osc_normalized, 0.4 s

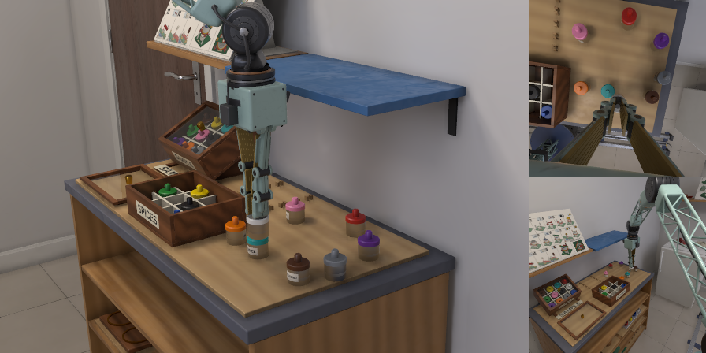R 748 -605 959, 0 0 -100, 1 -100 0, 12. Base. Camera 58 -1771 1480, 49 81 -33, 85 -53 -4

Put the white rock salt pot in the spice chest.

[-0.070, 0.603, 0.218, 0.000, 0.000, 0.000, 1.00, 0.000, 0.000, 0.000]
